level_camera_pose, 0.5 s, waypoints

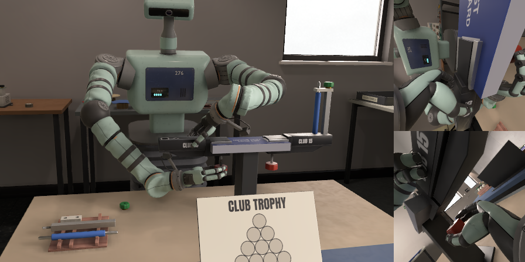R 75 363 1097, 89 -15 43, 41 -15 -90, 36, tips 14 15 105, 18 65 105, 3 63 106. L -8 278 1085, -65 75 -12, 18 0 -98, 34, tips 12 -13 105, 16 -59 105, 4 -60 105. Base. Camera 498, 0 22 98, 100 -2 0
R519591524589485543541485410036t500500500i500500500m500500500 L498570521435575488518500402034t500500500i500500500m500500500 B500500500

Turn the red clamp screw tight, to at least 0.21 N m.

R519590526586485452450486415047t499496500i500505500m500506499 L498569522435575488518500402019t503465488i501521493m500512495
